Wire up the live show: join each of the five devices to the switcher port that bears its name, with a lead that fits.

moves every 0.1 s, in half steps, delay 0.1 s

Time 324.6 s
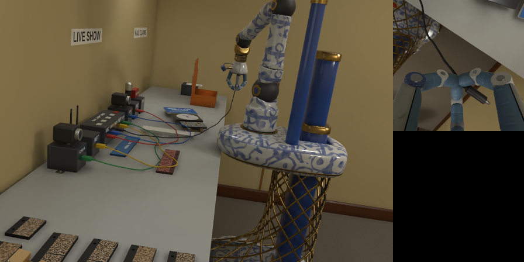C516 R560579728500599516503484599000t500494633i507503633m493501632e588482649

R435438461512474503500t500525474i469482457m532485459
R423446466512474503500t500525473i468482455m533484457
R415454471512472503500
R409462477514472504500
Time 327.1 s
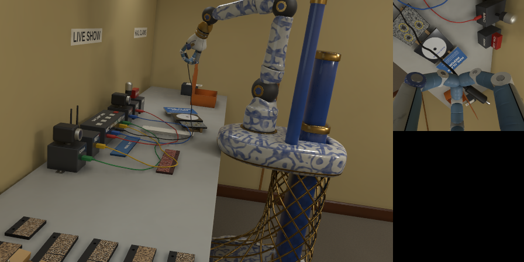C516 R499552713470587540450450571000t500494633i507503634m493501633e587482648

B500492500
B501491500
B501490500
R499500502 B501490500
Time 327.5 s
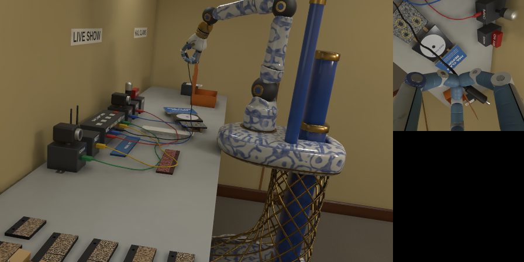C516 R499552716470587540450450571000t500494633i507503634m493501633e587482651

B501490500
B501490500
B501490500
B501490500
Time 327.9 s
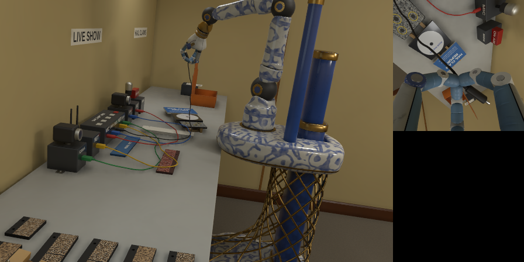C516 R499552721470587540450450571000t500494633i507503634m493501633e587482655

B501491500
B501493500
B501494500
B500495500
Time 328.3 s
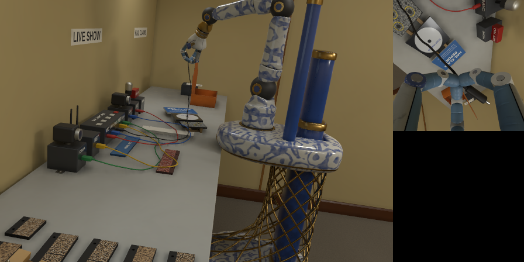C516 R499552724470587540450450571000t500494633i507503634m493501633e587482659

hold
B500499500
B501494500
B502483500
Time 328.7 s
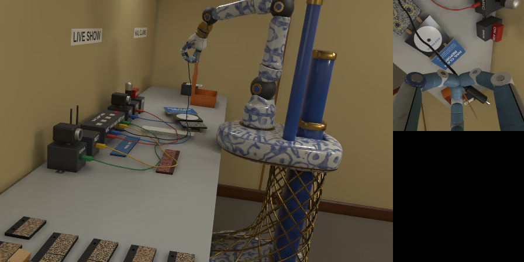C516 R499552725470587540450450571000t500494633i507503634m493501633e587482660

B503470500
B504460500
B505453500
B505450501
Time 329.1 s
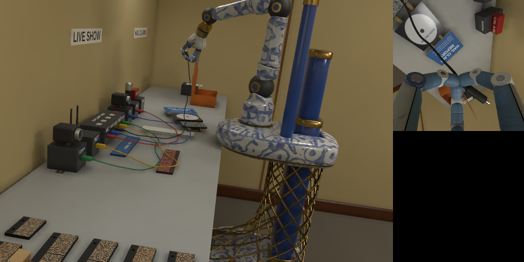C516 R499552739470587540450450571000t500494633i507503634m493501633e587482672

B504451501
B504457500
B503467500
B502480500
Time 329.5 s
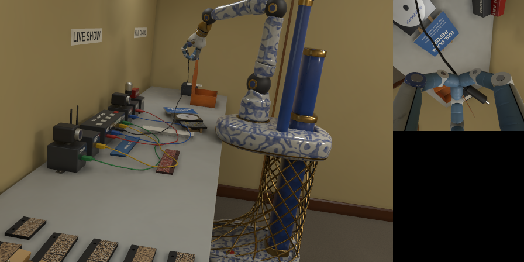C516 R499552761470587540450450571000t500494633i507503634m493501633e587482695

hold
hold
hold
hold
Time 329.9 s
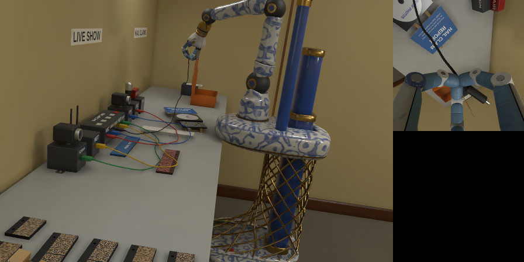C516 R499552762470587540450450571000t500494633i507503634m493501633e587482697

hold
hold
hold
hold
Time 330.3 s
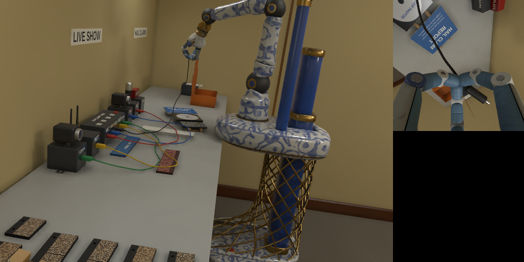C516 R499552762470587540450450571000t500494633i507503634m493501633e587482697

hold
R490516501500492500500
R479538504500484500500
R465560507500474500500
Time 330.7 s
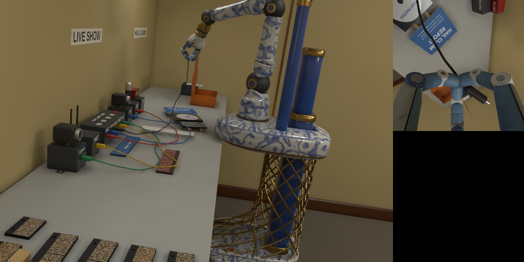C516 R498554762469587539447450569000t500494633i507503634m493501633e587482698

R457574510500466500500t500515487i478488479m523490480
R454580510500462500500t500518484i476486474m525489475
R452582511499462502500t500520481i473485469m528487470
R452582511501462503500t500522478i471484464m530486466
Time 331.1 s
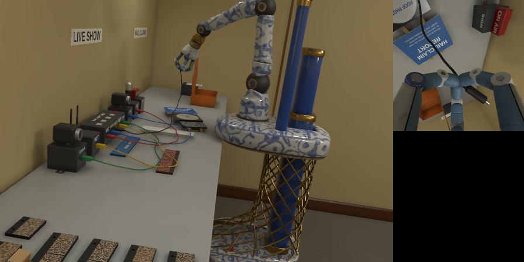C516 R488570764461587530432451554000t500494633i507503634m493501633e578482706

R453584509501460503500t500524475i469483459m532485461
R453582509500460500500t500526472i468482454m533484456
R452582511500462500500
R451582513501462503500
